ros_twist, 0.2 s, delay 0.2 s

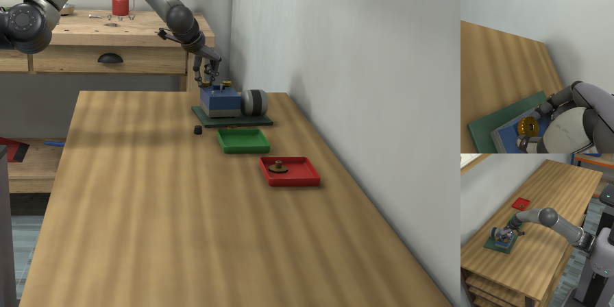R 194 -597 88, 0 1 -100, 59 -81 -1, 10, tips 11 23 104, 13 55 105, 6 36 55, -8 34 49. Base. Camera -1633 -618 549, 94 -3 -34, -1 -100 4

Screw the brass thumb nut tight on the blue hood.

twist: {linear: {x: 0.000, y: 0.000, z: 0.002}, angular: {x: 0.00, y: -0.03, z: -1.43}}
gripper: {position: 0.000}
thumb: {thumb_x: 0.000, thumb_y: 0.000, thumb_z: 0.000}
index: {index_x: 0.000, index_y: 0.000, index_z: 0.000}
middle: {middle_x: 0.000, middle_y: 0.000, middle_z: 0.000}
ring: {ring_x: 0.000, ring_y: 0.000, ring_z: 0.000}
cmd_vel: {linear: {x: 0.000, y: 0.000}, angular: {z: 0.00}}
